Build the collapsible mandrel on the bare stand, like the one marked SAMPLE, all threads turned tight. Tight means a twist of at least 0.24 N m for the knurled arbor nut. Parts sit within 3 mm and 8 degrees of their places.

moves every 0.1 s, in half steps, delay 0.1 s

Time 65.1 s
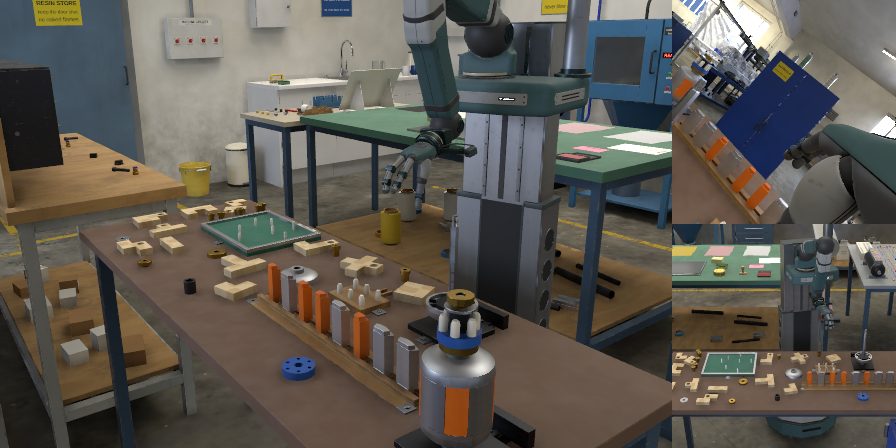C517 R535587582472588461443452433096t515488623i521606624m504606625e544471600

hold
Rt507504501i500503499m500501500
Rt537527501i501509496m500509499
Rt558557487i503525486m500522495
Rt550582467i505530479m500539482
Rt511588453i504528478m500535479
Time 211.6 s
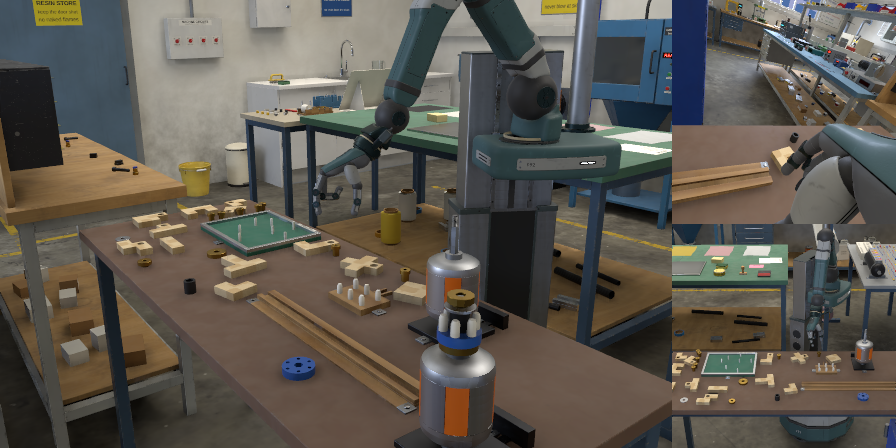C517 R498593580495593463401499511041t515508624i515585625m506543574e567469614

R417528576502518501500
R418528574502516501500
R418528574503516500500
R418528574503514500500
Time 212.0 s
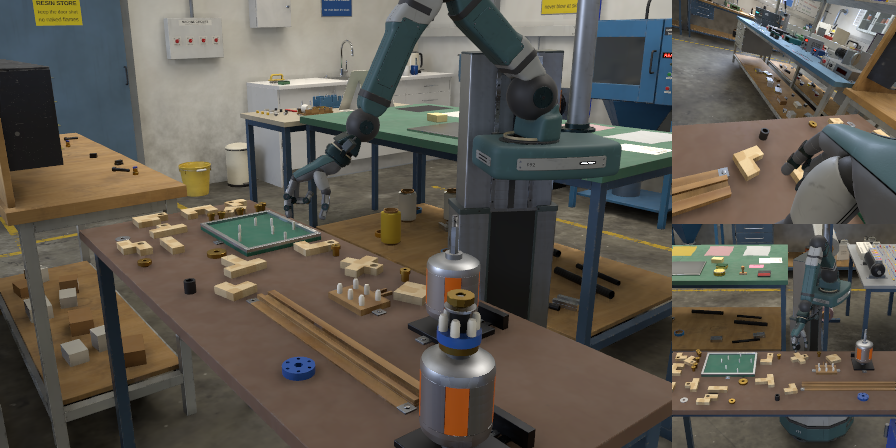C517 R478599597490593466403500526041t515508624i515585625m506543574e556476619

R418528574502514501500
R419530572502514501500
R419530572502512501500
R419532572503512500500
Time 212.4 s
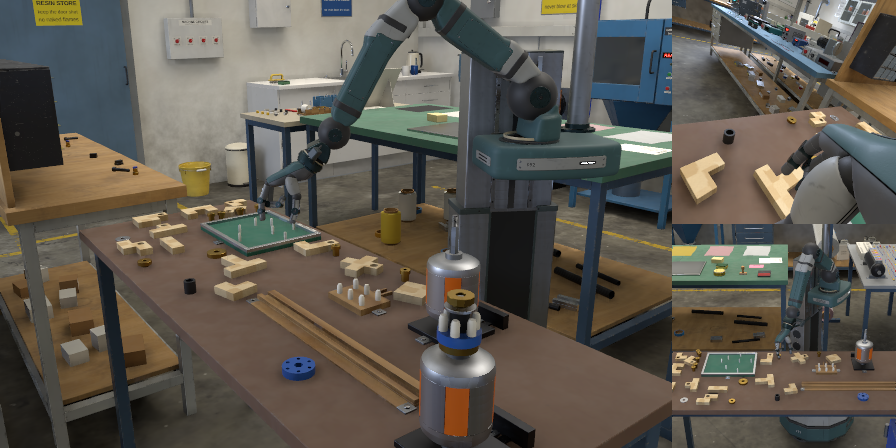C517 R461606611488594468407500536041t515508624i515585625m506543574e546486625

R420532571503510500500
R420534571502510501500
R420534571502510501500
R423536570500510500500
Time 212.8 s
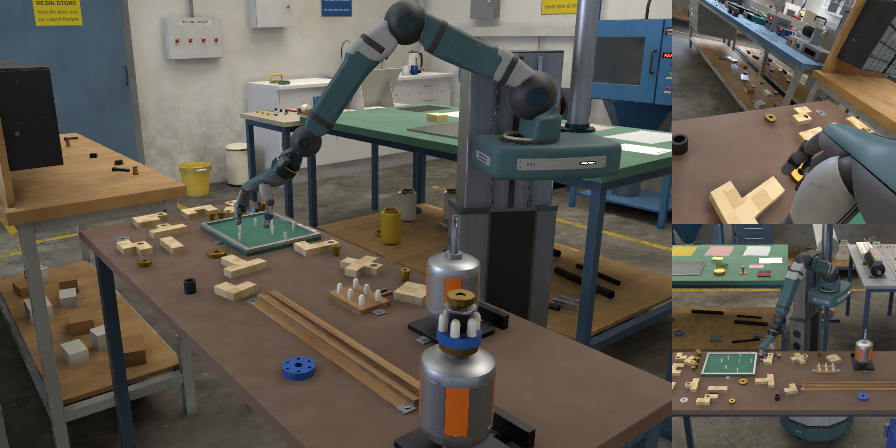C517 R443613626486594470410500543041t515508624i515585625m506543574e538499631

R424540569500510500500
R425544567502508501500
R429546562502508501500
R442546550500506503500
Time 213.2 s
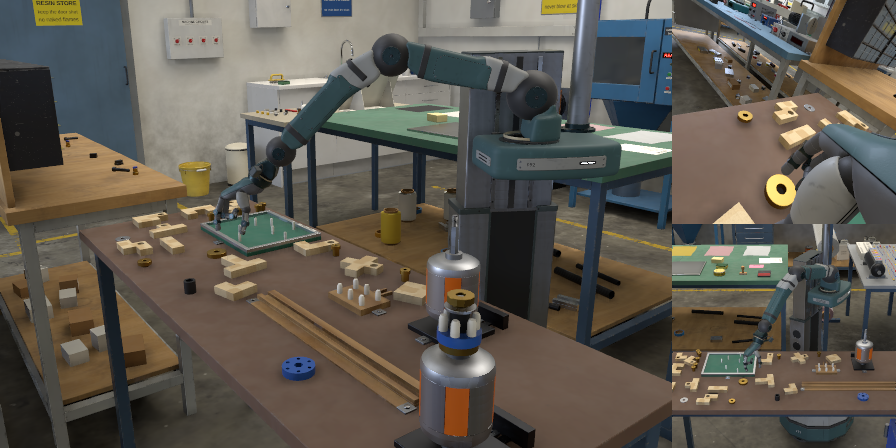C517 R427621640485595471413501549041t515508624i515585625m506543574e531518638

R461542534500504503500
R480534518
R493528507
R498520503
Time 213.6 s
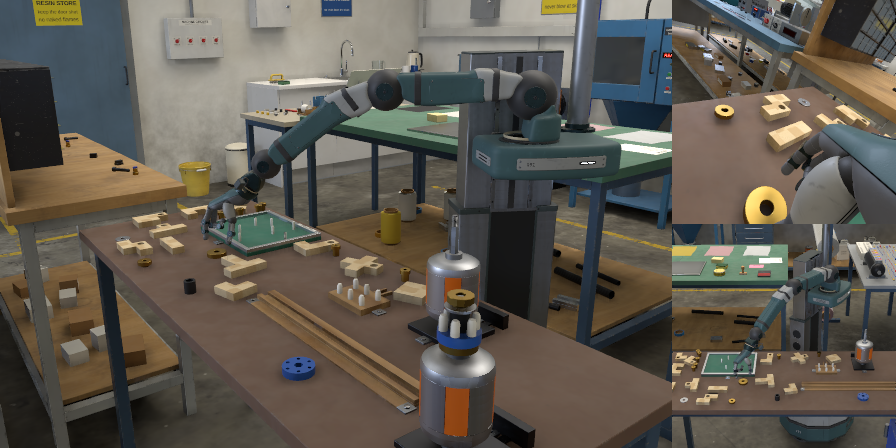C517 R418630648484595472414500552041t515508624i515585625m506543574e528537641

R499512502
R500506500
hold
hold
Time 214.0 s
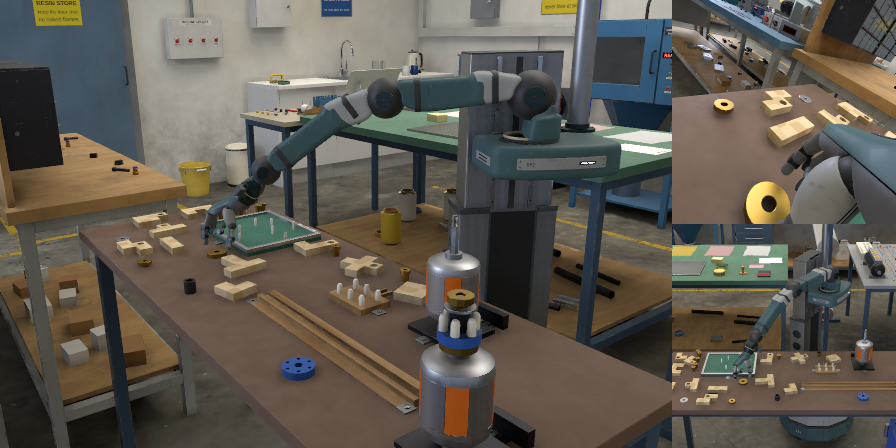C517 R418634649483595472414500552041t515508624i515585625m506543574e528540641

R500510500
R498522499
R500524497
R501518498
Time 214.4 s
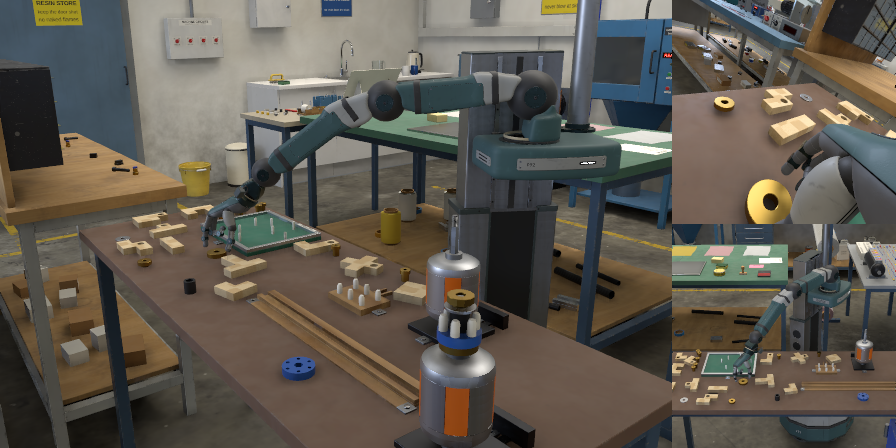C517 R418636649483595472414500552041t515508624i515585625m506543574e529543641

R500512500
R500508500
R500504500
hold
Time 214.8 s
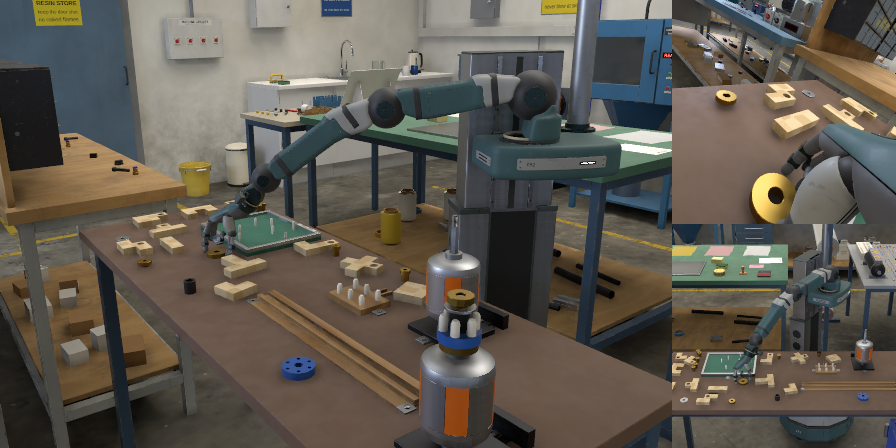C517 R417639648483595472414500552041t515508624i515585625m506543574e529546641

hold
Rt500506500i500495500
hold
Ri500495500
Rt500504500i500495500
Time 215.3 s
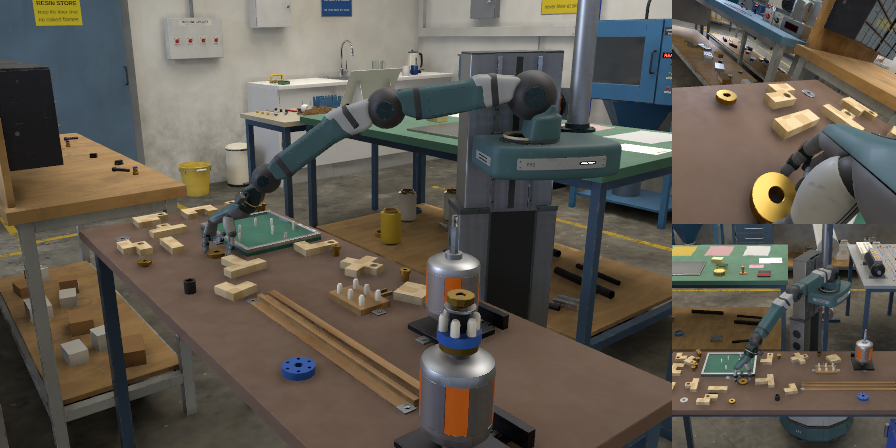C517 R418639648483595472414500552036t516511624i515582625m506543574e529546641

Rt499504500i500495500
Ri500495500
Rt500504500i500501500
Rt500499500i500499500
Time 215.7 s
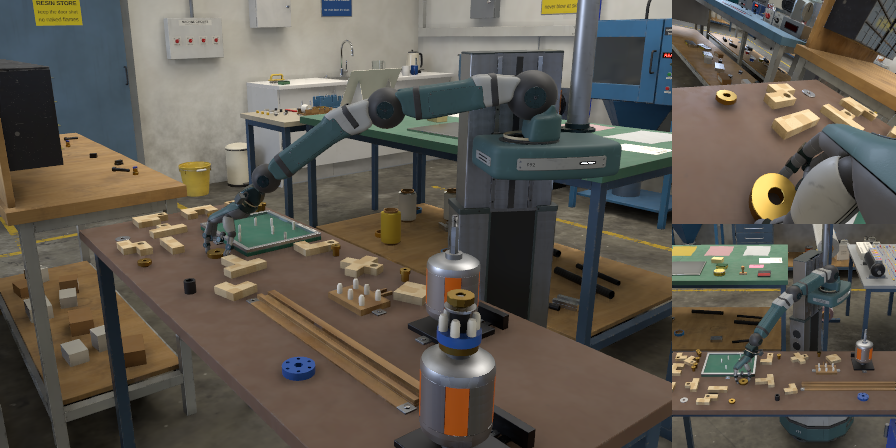C517 R417639648483595472414500552031t515514624i515577626m506543574e529546641

Rt500507500i501492499m500500499
Rt500514498i501484497m500500497
Rt501520497i502480496
Rt501520496m500500497
Rt501522496i502481496m500500497
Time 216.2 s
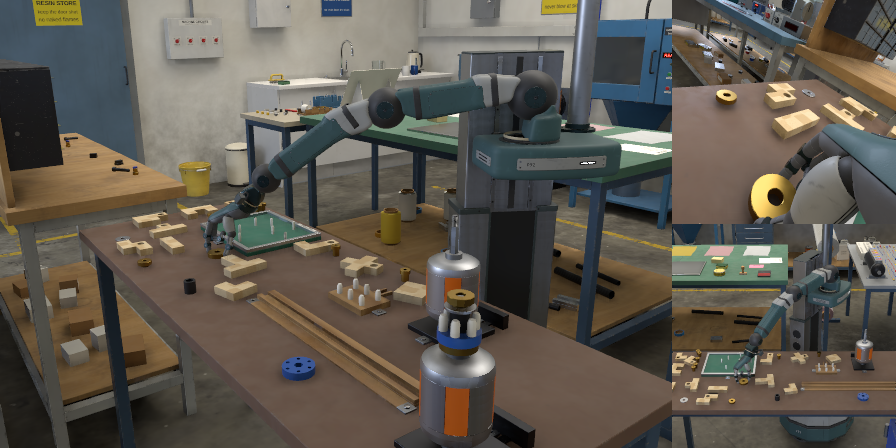C517 R418639648483595472414500552028t516516624i515574625m506544572e529546641

Rm500500497
Rt501521496m500500497
Rm500500497
hold
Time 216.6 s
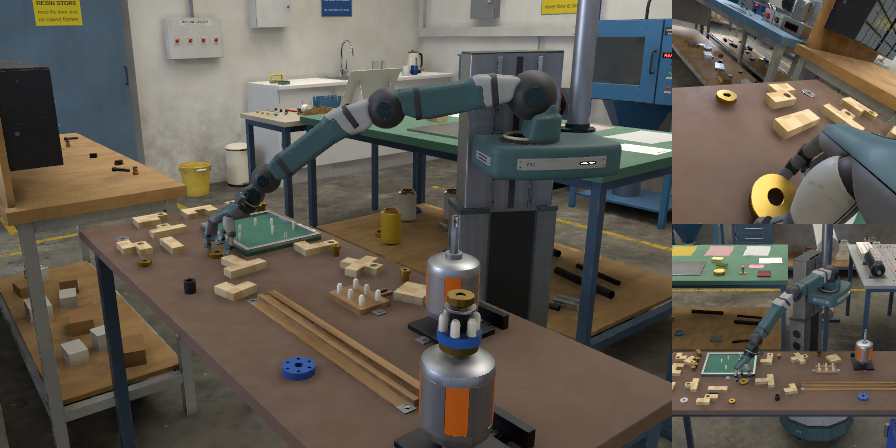C517 R418639648483595472414500552027t516516624i515574625m506544568e529546641

R500492500m500500497
R502478501
R510456493
R526436477500498500500i503480495m500501498
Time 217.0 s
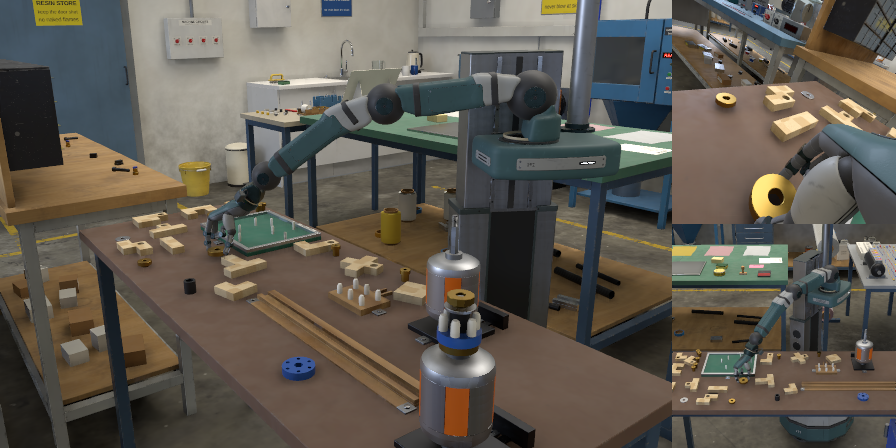C517 R418636648483595472414500552027t515516624i515574625m506544565e529544641

R544426463500496500500
R559430451500494500500
R568436443500492500500
R571442438500490497500
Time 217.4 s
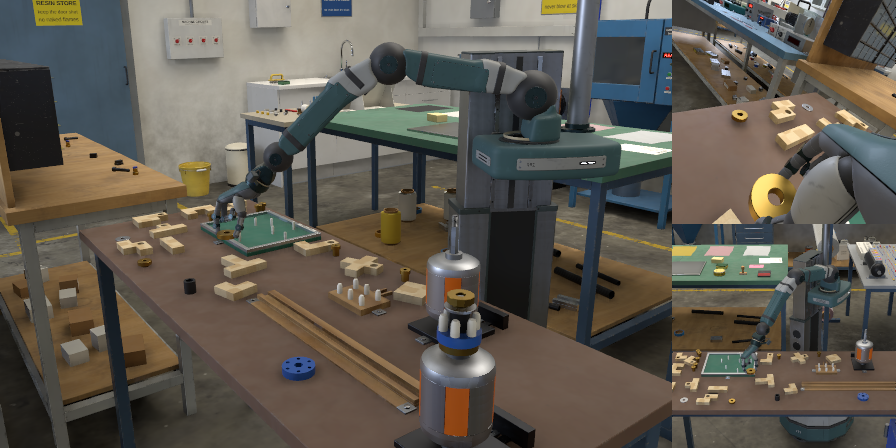C517 R428622640483594472413499549028t515516624i516574625m506545563e530520638

R574448435500490497500
R575452433500490497500
R576454431498490499500
R576456431500488500500
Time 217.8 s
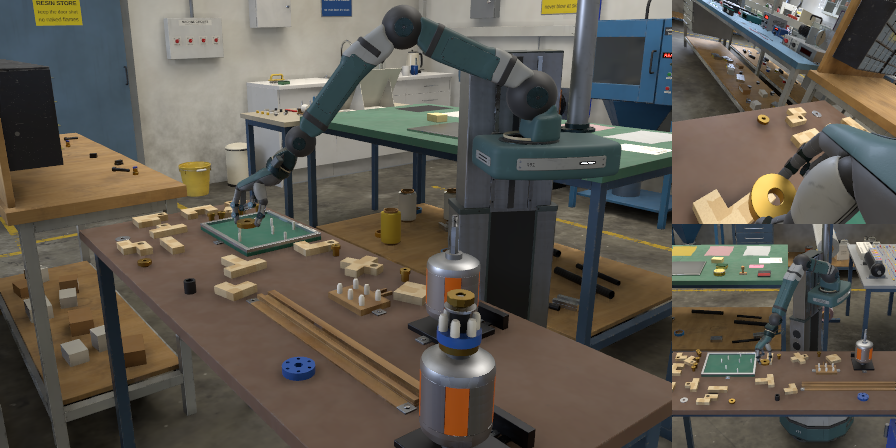C517 R444611627486594470409500542028t515516624i516574625m506545563e537500632

R577458430501488498500
R577460430500488497500
R577462430500486497500
R580462429501486498500
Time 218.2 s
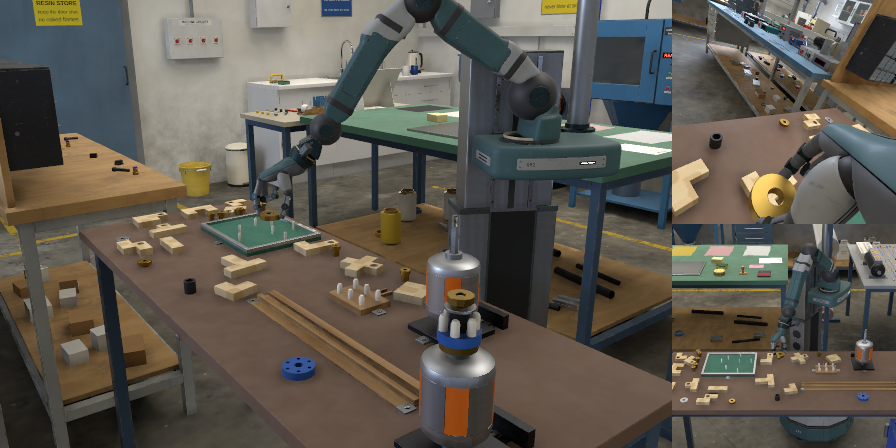C517 R460602613488594469406500534028t515516624i516574625m506545563e547485626

R578462428500484500500
R578464428500484500500
R578466428498484499500
R580466427500482497500
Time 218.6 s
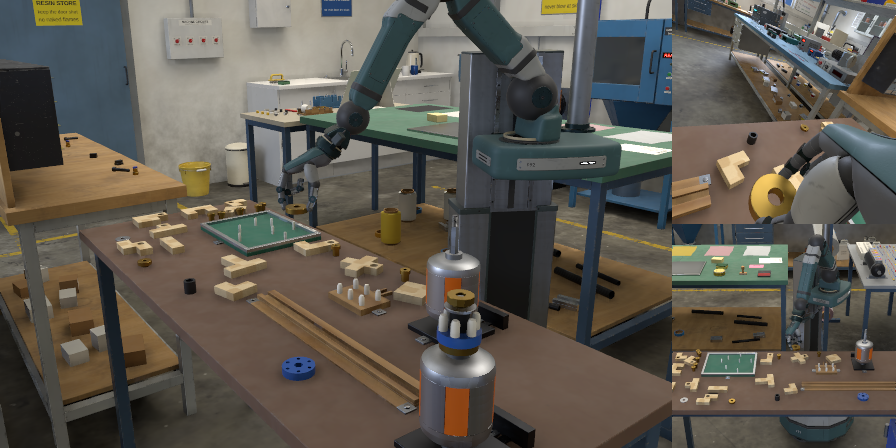C517 R477595599491595469403499524028t515516624i516574625m506545563e558475621

R580466427500482497500
R580466427500480500500t503521496
R580466427500480500500
R580468427500478497500
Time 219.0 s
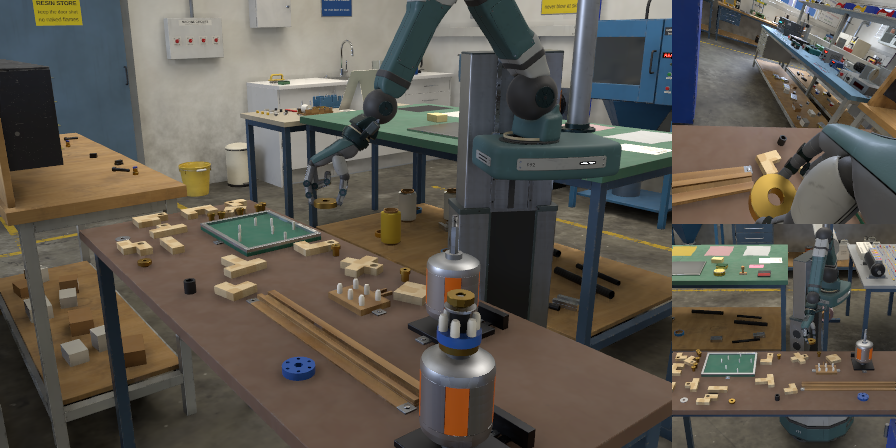C517 R494588584496595468401499510028t515516624i516574625m506545563e570467617

R581468425500478497500
R581468425500476500500
R581470425500476500500
R582470423498476499500
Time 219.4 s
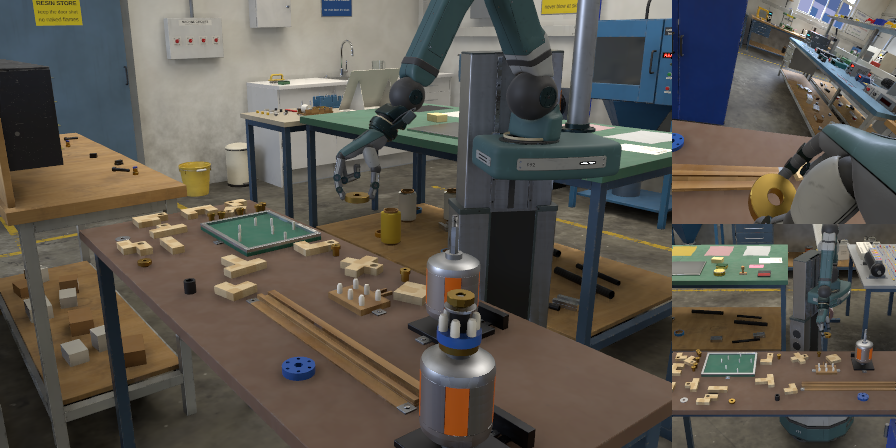C517 R511581570501595468400499494028t516516624i516574625m506545563e582461615

R582470423498474499500
R582470423500474500500
R583474424501472498500
R583476422500472497500
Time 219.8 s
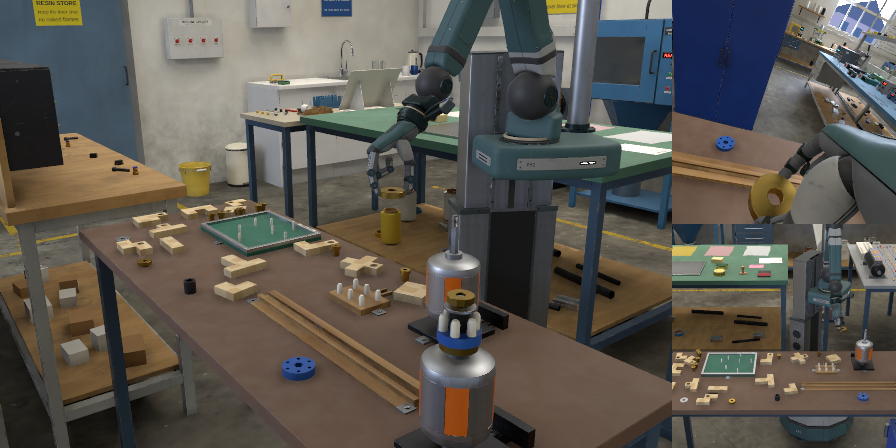C517 R528575555507595469403499476028t516516624i516574625m506545563e593457615

R585480423498472499500
R585484423498472499500
R576492431498474499500
R562502444498480499500
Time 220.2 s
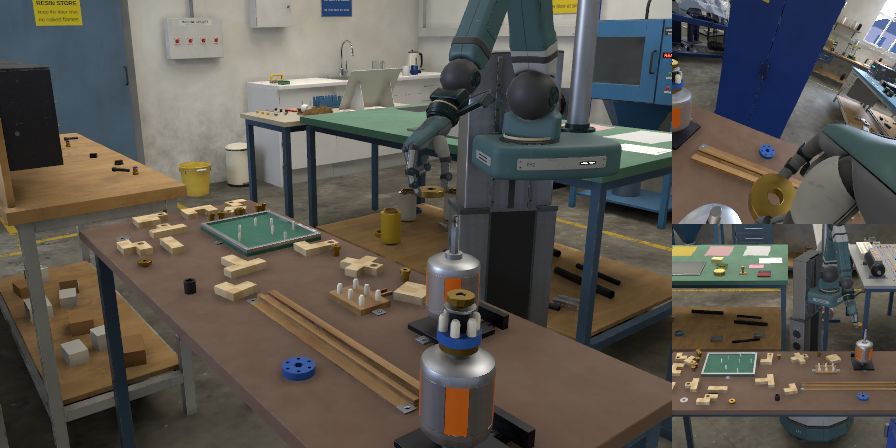C517 R544572541514595471410500457028t516516624i516574625m506545563e599456614

R543510460498486499500
R526516474
R512516487500496500500
R506512492500498500500
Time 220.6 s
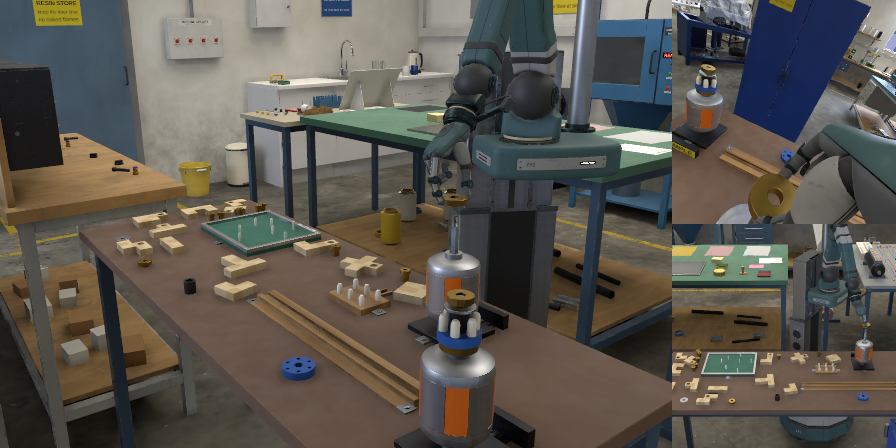C517 R552574534516595472414500450028t516516624i516574625m506545563e599457611

R502508497
hold
hold
hold
R502508501498502499500
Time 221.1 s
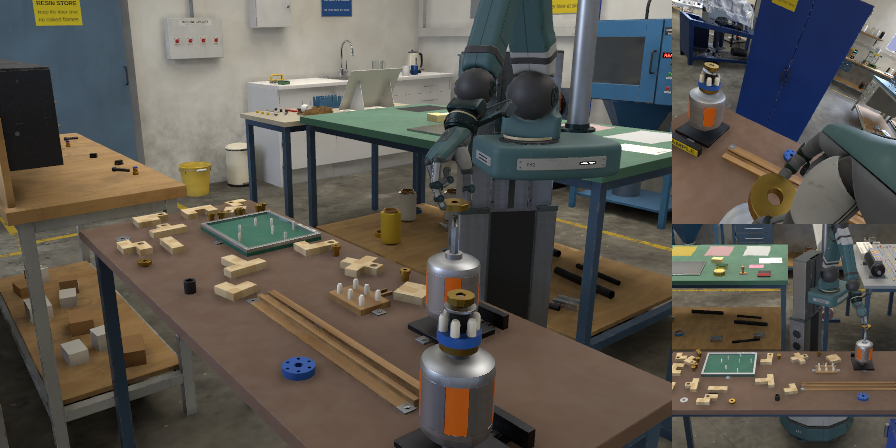C517 R552576533516595472414500449028t516516624i516574625m506545563e598457609

R500520503498504496500
R500524503
R500526503498502499500
R500528500
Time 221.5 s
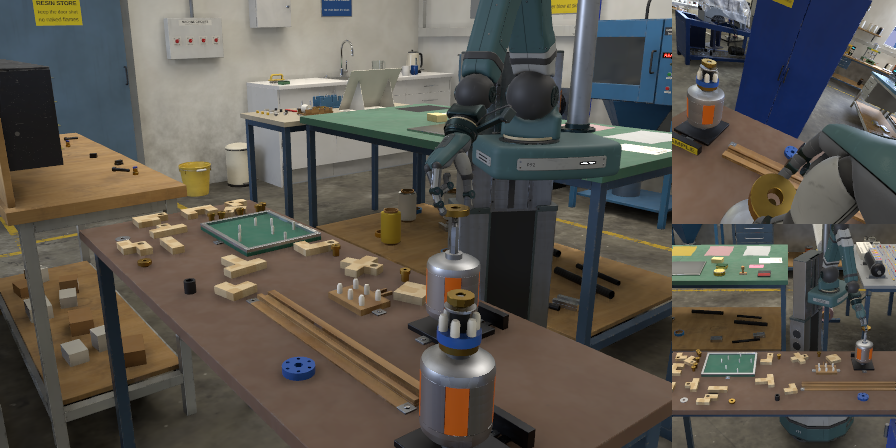C517 R553579533517594471413501451028t516516624i516574625m506545563e596458606

R500532500
R500530500
R499532502
R500540503
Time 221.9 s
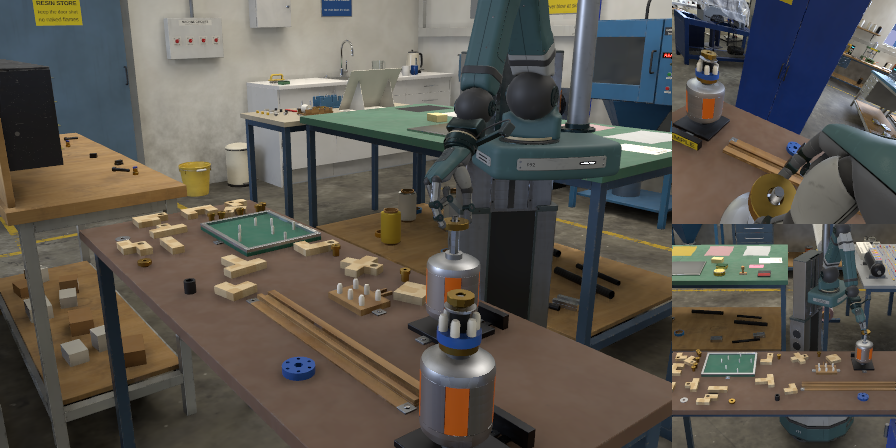C517 R553586533517594470413500451028t516516624i516574625m506545563e593461601

R500544500
R500540500
R500530500
R500518500
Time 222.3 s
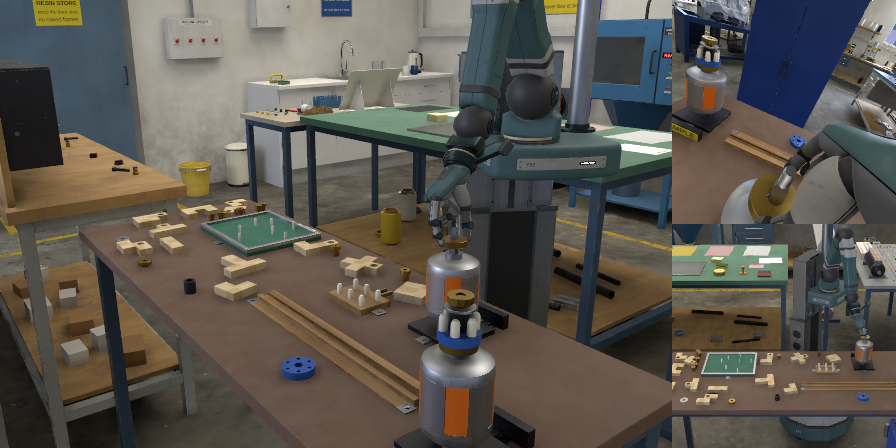C517 R553595533517594470413501451028t516516624i516574625m506545563e587465594

R500510500
hold
hold
Rt503521496i501481496
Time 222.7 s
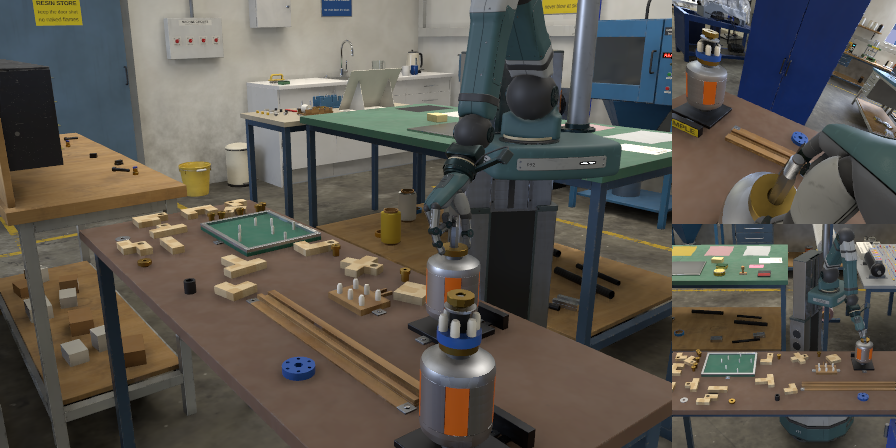C517 R553598533517594470413500451028t516516624i516574625m506545563e586467592

hold
R500500500t502516497i501486497
Rt500505499i501495499
Rt499499500i502501500
